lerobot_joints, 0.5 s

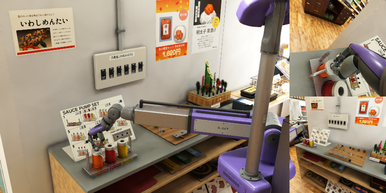R joints -54 91 240 1 -54 -2, 518 688 144, 0 0 -100, 56 83 0, 12, tips 13 33 121, 23 59 122, 5 60 122, -8 29 65, -16 31 57. Torso joints 630. Base. Camera -790 948 925, 86 -35 -36, -38 -92 0
{"j1.pos": -54.4, "j2.pos": 91.3, "j3.pos": 239.6, "j4.pos": 1.4, "j5.pos": -54.4, "j6.pos": -2.1, "grip.pos": 13, "thumb_x.pos": 13.4, "thumb_y.pos": 32.5, "thumb_z.pos": 121.5, "index_x.pos": 22.6, "index_y.pos": 59.4, "index_z.pos": 122.2, "middle_x.pos": 5.3, "middle_y.pos": 59.7, "middle_z.pos": 122.4, "ring_x.pos": -7.6, "ring_y.pos": 28.8, "ring_z.pos": 64.6, "little_x.pos": -16.5, "little_y.pos": 30.6, "little_z.pos": 56.5, "t1.pos": 630.0, "forward.pos": 0.0, "left.pos": 0.0, "turn_left.pos": 0.0}

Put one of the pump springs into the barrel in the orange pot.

{"j1.pos": -54.4, "j2.pos": 91.1, "j3.pos": 239.5, "j4.pos": 1.4, "j5.pos": -54.2, "j6.pos": -2.1, "grip.pos": 0, "thumb_x.pos": 17.4, "thumb_y.pos": 52.5, "thumb_z.pos": 114.5, "index_x.pos": 21.1, "index_y.pos": 48.9, "index_z.pos": 119.3, "middle_x.pos": 5.3, "middle_y.pos": 50.2, "middle_z.pos": 118.2, "ring_x.pos": -8.3, "ring_y.pos": 28.5, "ring_z.pos": 63.6, "little_x.pos": -15.8, "little_y.pos": 30.6, "little_z.pos": 57.5, "t1.pos": 630.1, "forward.pos": 0.0, "left.pos": 0.0, "turn_left.pos": 0.0}
